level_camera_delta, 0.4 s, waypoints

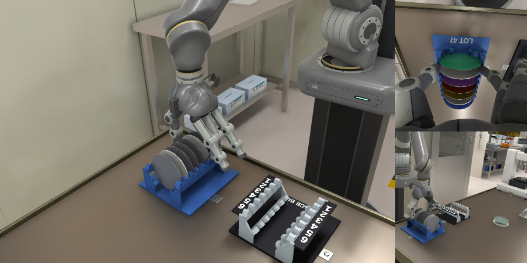R -35 508 731, 0 100 0, 75 0 -66, 92, tips 0 -60 176, 30 118 162, 0 55 178, -30 118 162. Camera 605, -3 54 84, 100 6 0

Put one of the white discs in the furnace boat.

R500497500500500500485t500504500i500494504m500496500r500494504
